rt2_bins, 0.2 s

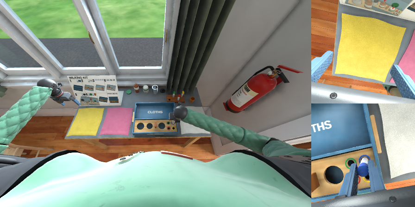R 470 -150 138, 25 0 -97, 1 -100 0, 19. L 563 665 212, 0 0 -100, 0 -100 0, 110. Base. Head 0 57. Camera 128 4 901, 54 0 -84, 0 -100 0

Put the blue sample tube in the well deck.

0 129 128 124 128 128 128 224 128 128 128 128 128 128 0 128 128 128 128 128
